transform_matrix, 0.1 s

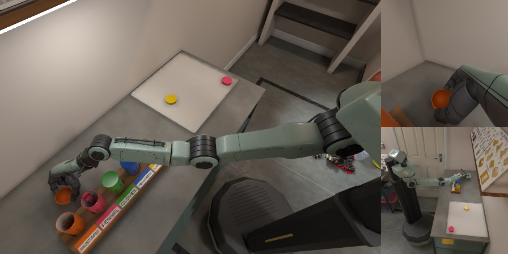R 262 877 44, -48 36 -80, 60 80 0, 36, tips 20 18 148, 19 92 150, 8 54 76, -14 51 68. Base. Camera -76 526 822, 52 -20 -83, -31 -95 4
matrix: -0.641 0.602 -0.476 0.262 0.483 0.798 0.360 0.877 0.597 0.000 -0.803 0.044; gripper: 0.036; thumb: 0.020 0.018 0.148; index: 0.019 0.092 0.150; middle: 0.008 0.054 0.076; ring: -0.014 0.051 0.068
base: 0.000 0.000 0.000

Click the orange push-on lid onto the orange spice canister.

matrix: -0.641 0.602 -0.476 0.262 0.483 0.798 0.359 0.876 0.596 0.000 -0.803 0.062; gripper: 0.021; thumb: 0.020 0.031 0.147; index: 0.021 0.079 0.148; middle: 0.008 0.053 0.076
